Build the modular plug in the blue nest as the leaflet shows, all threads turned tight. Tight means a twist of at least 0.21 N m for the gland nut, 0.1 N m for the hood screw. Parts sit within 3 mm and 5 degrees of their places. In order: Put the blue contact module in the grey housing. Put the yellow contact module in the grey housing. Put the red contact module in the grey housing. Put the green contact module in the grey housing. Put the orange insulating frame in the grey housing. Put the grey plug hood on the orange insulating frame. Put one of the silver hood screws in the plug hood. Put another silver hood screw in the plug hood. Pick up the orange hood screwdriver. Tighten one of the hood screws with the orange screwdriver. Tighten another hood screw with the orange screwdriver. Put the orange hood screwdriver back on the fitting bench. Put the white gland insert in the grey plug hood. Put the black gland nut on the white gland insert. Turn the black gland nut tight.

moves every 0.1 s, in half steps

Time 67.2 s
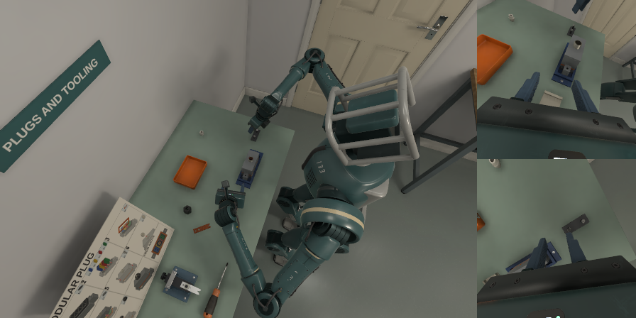C560 R520747438478597513566505575037e585684484 L499747362512557581599500485063e528733254

R515502564482516473500
R514514559483514475500
R512536552486512479500
R510552535490508484500
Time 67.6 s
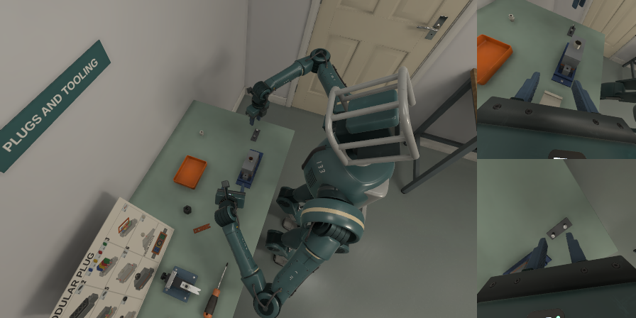C560 R523751451497600501574502567037e590687486 L499747362512557581599500485063e528733254

R504554514
R501542503501478498500
R500520500502434501500
R500504500500404500500e500498500
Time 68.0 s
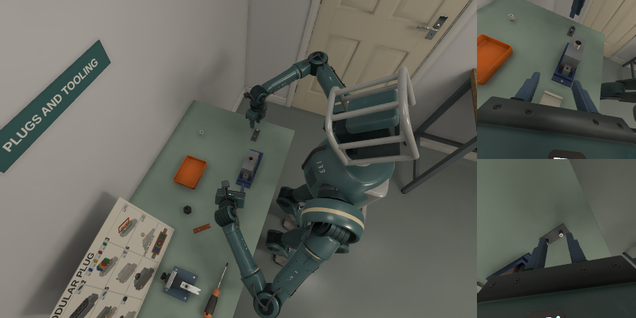C560 R524759453500600499559501580037e590690486 L499747362512557581599500485063e528733254

R500500500500394500500
R500500500500394500500
R500500500500394500500
R500498500500392500500e500494500
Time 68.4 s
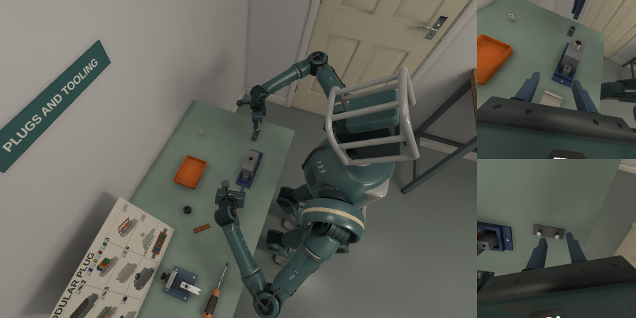C560 R524759453500600499485501599037e590690486 L499747362512557581599500485063e528733254

R500500500500392500500
R500506500500416500500
R500520500500460500500
R500524500
